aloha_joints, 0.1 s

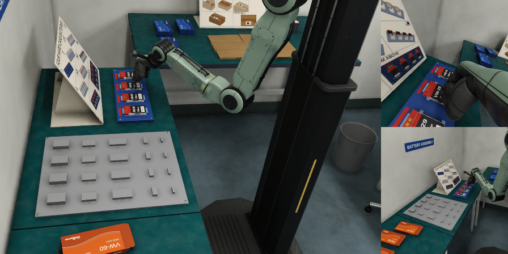R joints 48 7 100 -13 -68 51, 461 -438 38, 34 -1 -94, -2 -100 0, 0, tips 27 53 97, 22 61 150, 8 52 90, -14 49 80. Torso joints 671. Base. Camera 628 1054 911, -23 -77 -59, -97 21 9
[0.829, 0.124, 1.753, -0.235, -1.192, 0.886, 0.00, 0.027, 0.053, 0.097, 0.022, 0.061, 0.150, 0.008, 0.052, 0.090, -0.014, 0.049, 0.080, 0.671, 0.000, 0.000, 0.000]

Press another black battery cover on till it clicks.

[0.761, 0.067, 1.827, -0.277, -1.229, 0.947, 0.00, 0.027, 0.053, 0.097, 0.022, 0.058, 0.149, 0.008, 0.052, 0.090, -0.014, 0.049, 0.080, 0.672, 0.000, 0.000, 0.001]
